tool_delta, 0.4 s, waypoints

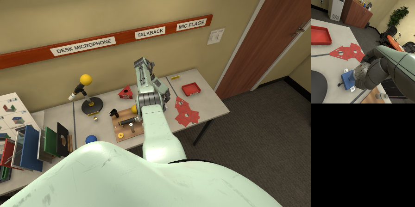R 34 770 588, 0 100 0, 84 0 -54, 59, tips 20 16 149, 30 95 150, 8 94 150, -13 48 80. Base. Head 46 55. Camera 915, 0 82 57, 100 0 0

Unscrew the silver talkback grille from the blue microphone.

R500500501500500496488t500506500i500492500m500496500r500500500 B500500500
